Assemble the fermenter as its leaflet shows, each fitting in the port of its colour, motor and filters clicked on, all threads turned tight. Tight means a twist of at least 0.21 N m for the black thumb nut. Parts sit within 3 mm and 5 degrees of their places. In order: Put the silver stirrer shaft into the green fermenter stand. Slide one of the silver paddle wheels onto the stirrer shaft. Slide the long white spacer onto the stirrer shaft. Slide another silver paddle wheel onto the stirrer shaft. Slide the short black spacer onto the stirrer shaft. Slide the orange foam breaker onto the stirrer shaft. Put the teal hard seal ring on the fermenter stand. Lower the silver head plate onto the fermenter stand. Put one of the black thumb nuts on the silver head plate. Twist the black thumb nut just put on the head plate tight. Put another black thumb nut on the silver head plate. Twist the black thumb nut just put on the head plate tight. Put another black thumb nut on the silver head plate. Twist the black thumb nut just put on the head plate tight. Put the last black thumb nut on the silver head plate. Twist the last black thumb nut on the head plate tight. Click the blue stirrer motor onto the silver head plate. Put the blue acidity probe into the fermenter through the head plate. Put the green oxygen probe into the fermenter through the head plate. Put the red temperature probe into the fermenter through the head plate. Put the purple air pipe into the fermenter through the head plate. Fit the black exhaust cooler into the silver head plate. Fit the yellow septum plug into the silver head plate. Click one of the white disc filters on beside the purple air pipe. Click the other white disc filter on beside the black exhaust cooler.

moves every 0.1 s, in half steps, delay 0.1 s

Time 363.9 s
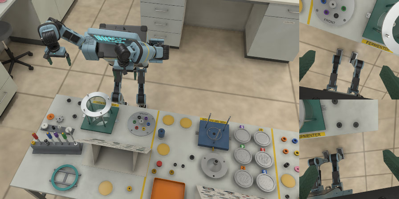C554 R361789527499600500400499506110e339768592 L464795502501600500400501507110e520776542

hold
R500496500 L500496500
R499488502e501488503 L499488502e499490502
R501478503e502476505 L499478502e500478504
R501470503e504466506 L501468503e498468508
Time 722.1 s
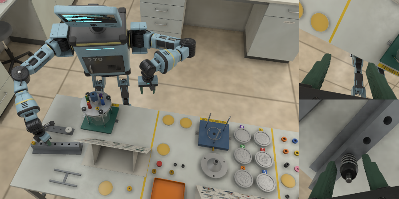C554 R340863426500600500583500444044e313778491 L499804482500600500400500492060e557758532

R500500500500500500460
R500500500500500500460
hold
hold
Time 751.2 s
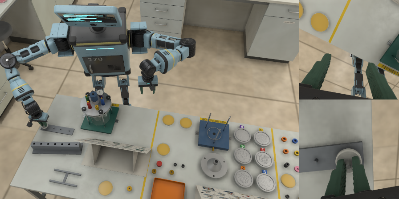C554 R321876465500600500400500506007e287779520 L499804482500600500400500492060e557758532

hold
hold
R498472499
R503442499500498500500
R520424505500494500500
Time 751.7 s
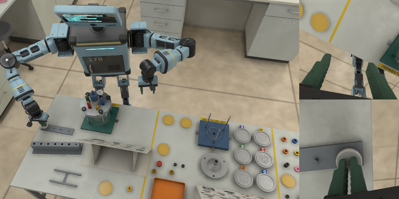C554 R321872465500600500400500506007e285777522 L499804482500600500400500492060e557758532

R535420514500488500500
R557422520500482500500e497474505
R572434525502478501500
R579438529502474501500
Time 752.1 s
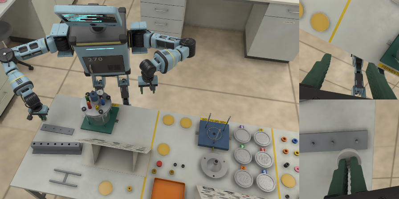C554 R330855469500600499400500495007e285772524 L499804482500600500400500492060e557758532

R580438531503474499500
R581438530501474498500
R579438529501474498500
R579438529501474498500e527468462
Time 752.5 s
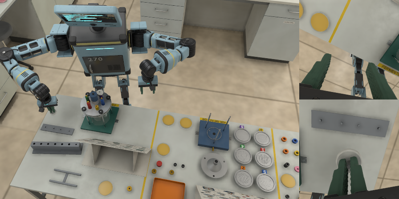C554 R347842475500600500403500476007e288768519 L499804482500600500400500492060e557758532

R579436529500474500500
R579436529500474500500
R581438530503474499500
R581438530503474499500
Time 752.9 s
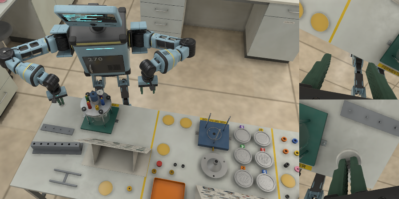C554 R362830481500600499409499459007e293762511 L499804482500600500400500492060e557758532

R578438531500474500500e553454454
R579436529500474500500e558448457
R578438531501474498500e563452461
R579438529501474498500e565452465
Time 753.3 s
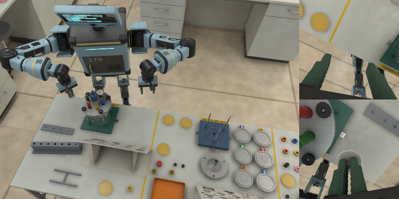C554 R382814488499600500420499440007e308750499 L499804482500600500400500492060e557758532

R581440530501474498500
R581450530501472498500
R580464531500472500500
R568482525500478500500
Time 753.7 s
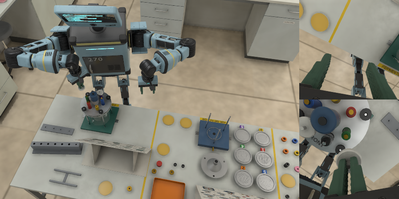C554 R399803495500600500434500425007e325741492 L499804482500600500400500492060e557758532

R549494519501484498500
R524500509
R505500503
Re500492504
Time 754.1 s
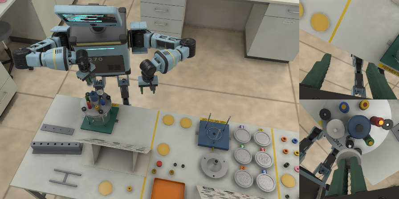C554 R408801498500600500442500419007e332740489 L499804482500600500400500492060e557758532

hold
hold
R502524496
R501544494499500502500
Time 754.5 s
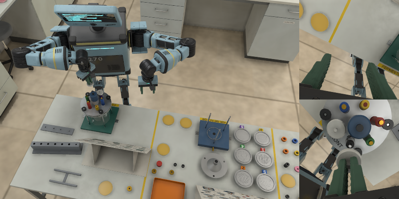C554 R408801498500600500442500419007e332740489 L499804482500600500400500492060e557758532

R501548494
R502542496
R501536498
R500528500
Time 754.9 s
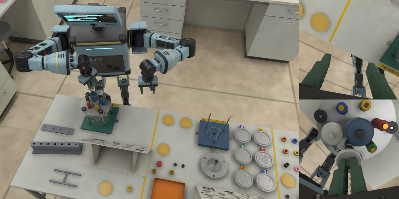C554 R408810497499600500442499419007e333744487 L499804482500600500400500492060e557758532

R500522500
R500522500
R500522500
R498528499499500502500
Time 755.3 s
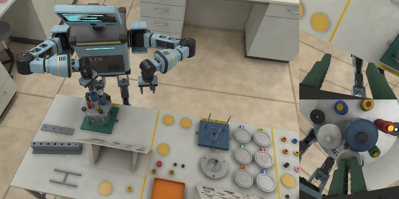C554 R409815497500600499442499419007e334747486 L499804482500600500400500492060e557757532

R498528499
hold
hold
hold
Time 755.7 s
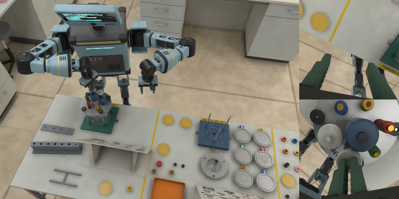C554 R409815497499600499442499419007e334747486 L499805482500600500400500492060e557758532

R498518499
R498510499
R498502499e502494501
R498494499e498488504
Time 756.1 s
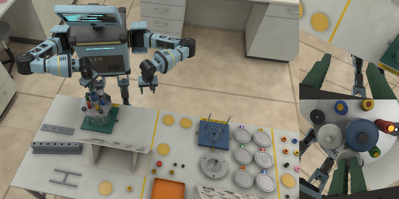C554 R409815497499600499442499419007e334747486 L499805482500600500400500492060e557758532

hold
R500494500
hold
hold
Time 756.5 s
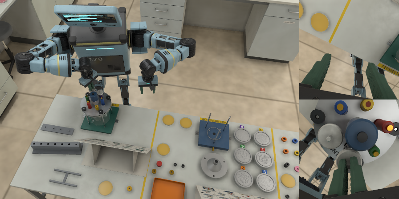C554 R409815497499600499442499419007e334746486 L499804482500600500400500492060e557758532

hold
hold
R498506499500500500500
R498512499
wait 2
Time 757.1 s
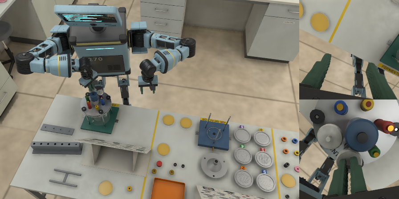C554 R409815497499600499442499419007e334746486 L499804482500600500400500492060e557758532

R500506500500500500514
hold
hold
hold
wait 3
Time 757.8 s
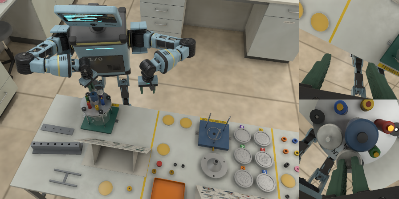C554 R409815497500600499442499419017e334746486 L499804482500600500400500492060e557758532

hold
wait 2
R498476499
R495446497501500498540
R481418493501500498540
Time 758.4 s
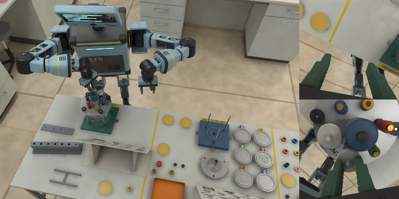C554 R408814497499600500442499419021e334746486 L499804482500600500400500492060e557758532

R467408491500500500540
R457402488500500500540e455464538
R455404488502500501540e457466539
R456406486502500501538e461474535
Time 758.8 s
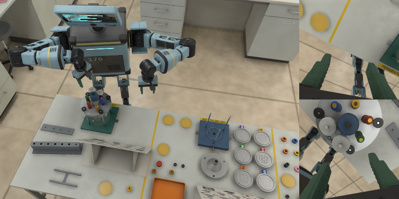C554 R402794495500600499442500419072e325739493 L499804482500600500400500492060e557758532

R459412487e469476532
R467434491e477484525 Le501496503
R477454492e485488517
R489478495
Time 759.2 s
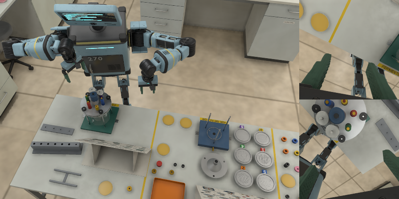C554 R393775493500600500442500419110e318733500 L499804482500600500400500492060e557757532

hold
hold
R500502500
hold
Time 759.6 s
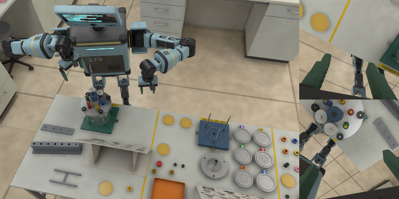C554 R392773492500600500442500419110e317733501 L499804482500600500400500492060e557757532

hold
R500500500
hold
hold
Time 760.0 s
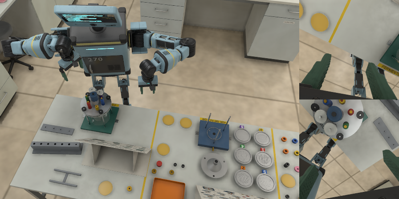C554 R392773492500600500442500419110e317733501 L499804482500600500400500492060e557757532

hold
hold
hold
hold
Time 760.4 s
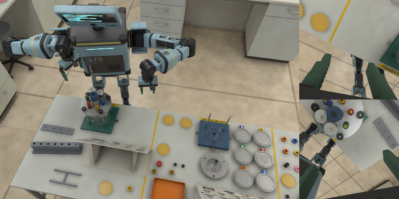C554 R392773492500600500442500419110e317733501 L499804482500600500400500492060e557757532

done
